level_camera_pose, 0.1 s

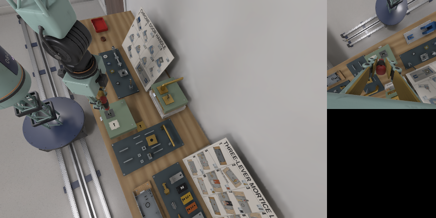R -185 659 304, 2 100 -1, 15 1 99, 31. Base. Camera 891, 13 91 40, 99 -14 0
R454665326502600499515501599031 B500500500

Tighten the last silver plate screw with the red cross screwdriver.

R454665326502600501558498581000
